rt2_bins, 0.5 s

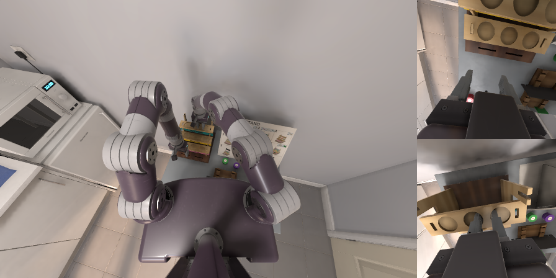R 535 51 178, 0 0 -100, -20 -98 0, 25. L 361 166 148, 0 0 -100, -23 -97 0, 62. Base. Head 0 60. Camera 10 1 926, 50 0 -87, 0 -100 0

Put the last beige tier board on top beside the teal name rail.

0 132 127 127 129 127 127 214 128 128 128 128 128 128 87 128 128 128 128 128
